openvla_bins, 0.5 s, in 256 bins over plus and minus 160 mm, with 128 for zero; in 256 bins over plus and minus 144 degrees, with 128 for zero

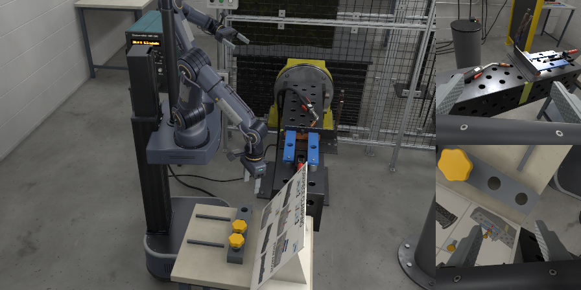R 122 145 1574, -3 83 55, -40 -52 76, 66. L 110 -507 2127, 74 58 -35, -63 38 -68, 110. Base. Camera 1177, -2 -83 -55

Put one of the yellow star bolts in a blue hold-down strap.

109 162 98 128 114 117 153 128 128 128 128 128 128 255 128 128 128
